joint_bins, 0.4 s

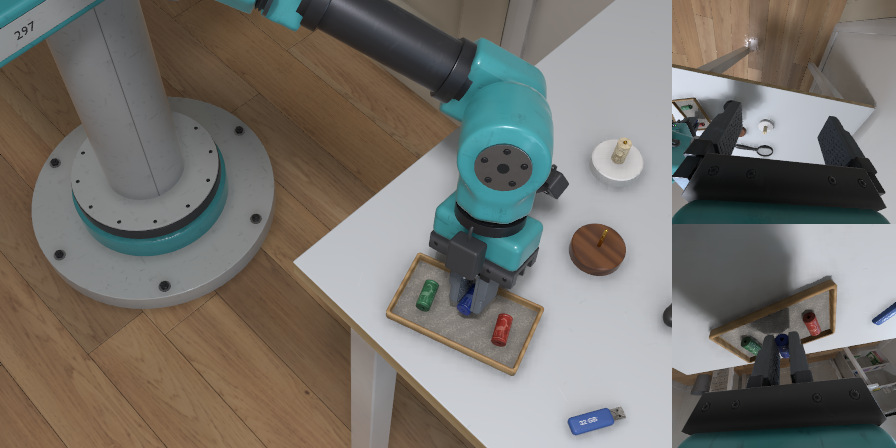R joints -17 78 42 -40 66 117, 863 -65 46, 17 -26 -95, 98 14 14, 15. L joints -12 28 98 -23 61 25, 618 230 259, 0 0 -100, 0 100 0, 94. Camera 1061 -448 860, -38 36 -86, 71 71 -2

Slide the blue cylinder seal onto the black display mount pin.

131 104 143 173 105 127 0 128 128 128 128 128 128 255
